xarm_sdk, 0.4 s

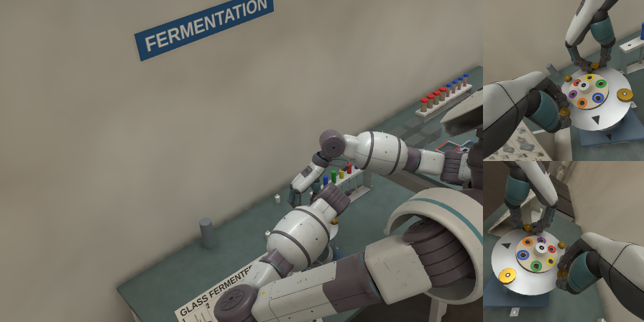R 675 -18 209, 0 0 -100, 33 94 0, 19, tips 21 38 154, 34 78 155, 9 78 155. L 557 101 210, 0 1 -100, -97 -24 0, 20, tips 22 -39 154, 34 -80 155, 9 -78 155. Base. Camera -386 929 1378, 70 -46 -55, -61 -78 -12
right.set_servo_cartesian([675.0, -18.5, 209.3, 180.0, 0.2, 160.7])
right.set_gripper_position(137)
right.move_thumb(21.1, 38.2, 153.7)
right.move_index(34.2, 77.9, 155.1)
right.move_middle(9.3, 77.7, 155.2)
left.set_servo_cartesian([556.5, 101.5, 210.3, 180.0, 0.6, -76.0])
left.set_gripper_position(142)
left.move_thumb(21.9, -38.5, 153.9)
left.move_index(33.9, -79.7, 154.8)
left.move_middle(8.8, -78.0, 154.8)
base.move(0.0, 0.0, 0.0)

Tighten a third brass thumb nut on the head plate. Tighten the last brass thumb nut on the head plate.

right.set_servo_cartesian([674.1, -17.6, 209.5, 179.9, 0.3, 147.0])
right.set_gripper_position(1)
right.move_thumb(27.4, 80.2, 133.2)
right.move_index(30.5, 54.8, 145.5)
right.move_middle(7.3, 55.3, 143.8)
left.set_servo_cartesian([556.3, 102.3, 210.6, 180.0, 0.3, -89.9])
left.set_gripper_position(3)
left.move_thumb(25.6, -75.3, 137.6)
left.move_index(31.0, -57.5, 147.6)
left.move_middle(7.4, -60.5, 146.3)
base.move(-0.1, -0.1, 0.0)
